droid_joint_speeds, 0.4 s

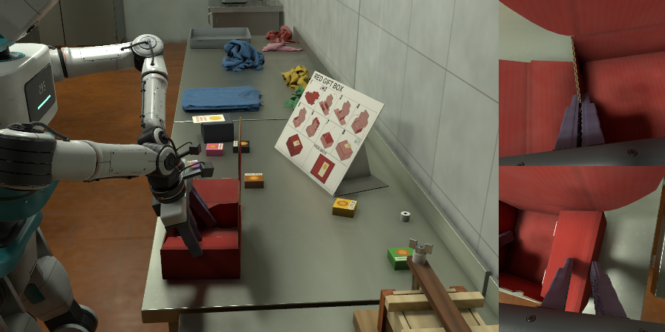R joints 103 51 -119 112 -93 47 -119, 480 -164 87, 25 30 -92, 3 -95 -30, 29. L joints 96 17 -125 106 50 -60 106, 509 59 22, 52 -3 -86, -5 -100 0, 2. Torso joints 365. Base. Camera 541 -1266 750, 5 92 -40, 100 -6 -1

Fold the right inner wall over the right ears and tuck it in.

[-0.05, -0.55, -0.12, -0.13, -0.37, 0.40, 0.65, 0.80, 0.00, 0.00, 0.00, 0.00, 0.00, 0.00, 0.00, 1.00, 0.000, 0.000, 0.000, 0.000]
